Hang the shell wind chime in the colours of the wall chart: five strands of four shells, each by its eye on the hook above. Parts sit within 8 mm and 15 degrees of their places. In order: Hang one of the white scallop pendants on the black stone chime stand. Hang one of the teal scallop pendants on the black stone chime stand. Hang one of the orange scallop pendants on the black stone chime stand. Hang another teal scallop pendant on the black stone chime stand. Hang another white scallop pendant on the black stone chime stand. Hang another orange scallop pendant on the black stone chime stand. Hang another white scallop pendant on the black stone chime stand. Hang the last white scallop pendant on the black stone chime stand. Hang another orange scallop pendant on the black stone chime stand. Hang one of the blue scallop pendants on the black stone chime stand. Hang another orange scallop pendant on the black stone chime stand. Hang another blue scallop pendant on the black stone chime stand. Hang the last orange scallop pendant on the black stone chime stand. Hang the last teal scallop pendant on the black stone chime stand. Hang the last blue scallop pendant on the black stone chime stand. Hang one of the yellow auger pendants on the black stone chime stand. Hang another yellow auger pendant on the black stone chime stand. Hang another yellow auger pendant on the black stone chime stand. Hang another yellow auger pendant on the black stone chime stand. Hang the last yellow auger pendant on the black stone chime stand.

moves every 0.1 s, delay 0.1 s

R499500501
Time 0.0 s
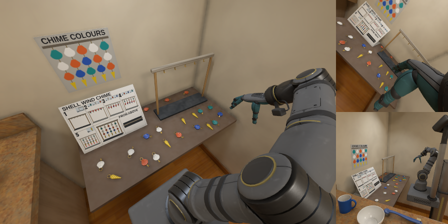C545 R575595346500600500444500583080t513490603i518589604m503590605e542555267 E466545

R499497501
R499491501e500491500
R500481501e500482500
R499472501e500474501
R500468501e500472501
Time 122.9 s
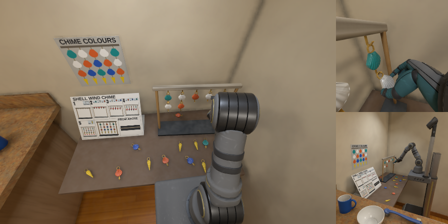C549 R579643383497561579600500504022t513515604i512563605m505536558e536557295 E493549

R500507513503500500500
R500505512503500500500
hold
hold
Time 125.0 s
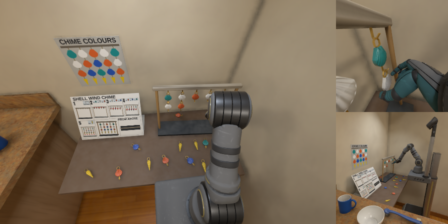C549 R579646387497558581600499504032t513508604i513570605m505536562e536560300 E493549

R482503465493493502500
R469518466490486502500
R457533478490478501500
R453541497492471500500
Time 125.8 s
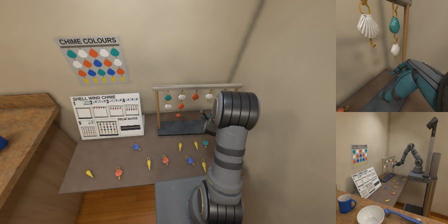C549 R558660379466568565589501545033t513508604i513570605m505536562e540561301 E493549

R467536542503460500500
R468535544502461499500
R468535546502462498500e523554530
R468535547502464497500e515558528
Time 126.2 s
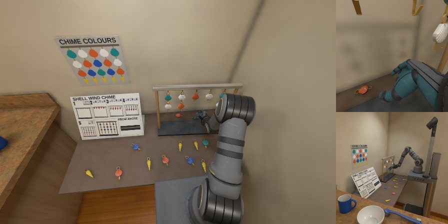C549 R545673391441567545560499580033t513508604i513570605m505536562e550575313 E493549

R467534548501466495500e504562527
R468531546499471492500
R470528543497475489500
R474524537496481488500
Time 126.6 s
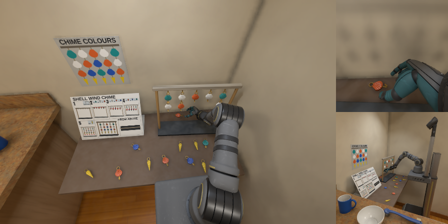C549 R533684406431570519523497597033t513508604i513570605m505536562e553595322 E493549

R479519528496487489500
R485512518497493492500
R492506510
hold
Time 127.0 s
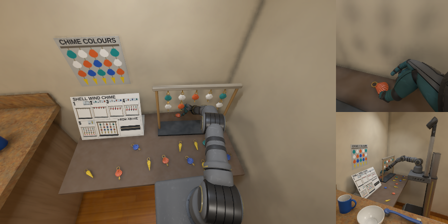C549 R525692415438578502504500600033t513508604i513570605m505536562e545611326 E493549

hold
hold
hold
R497508500
R494516500501501500500
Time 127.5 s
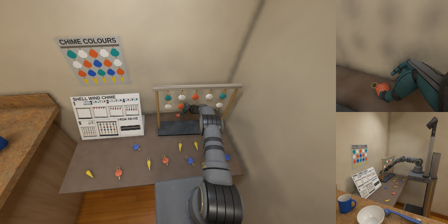C549 R525693417439579502504500600033t513508604i513570605m505536562e544612326 E493549

R492523500
R492523500
R494519500
R496514500
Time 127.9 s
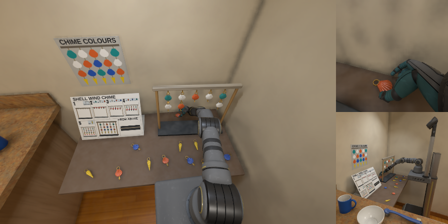C549 R522699417439579503504500600033t513508604i513570605m505536562e543618326 E493549

R498508501
R499504500
hold
R500500500
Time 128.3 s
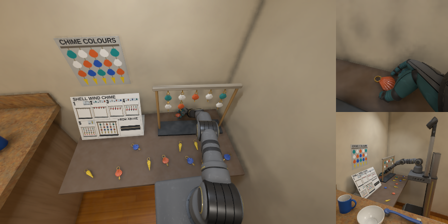C549 R521703417439579503505500600033t513508604i513570605m505536562e542622326 E493549

hold
Rt499503500i500497500
R500500500t499505500i500495500
Ri500495500
Rt499505500i500495500
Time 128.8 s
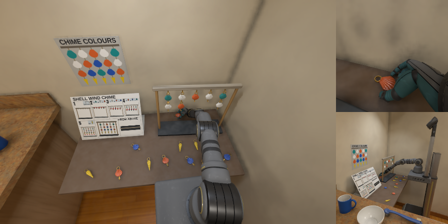C549 R521703417439579503505500600030t513509604i513568605m505536562e542622326 E493549

Rt499504500i500495500
Rt499504500i500495500
Rt499504500i500495500
Rt499502500i500498500
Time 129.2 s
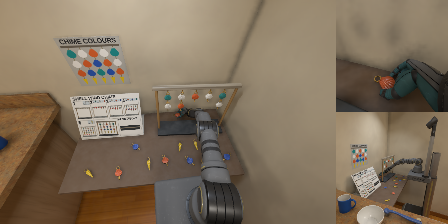C549 R521703417439579503505500600024t513512605i513562606m505536562e542622326 E493549

Rt500504499i501496499m500500498
hold
Rt499505499i500495499m500500497
Ri500496500
hold
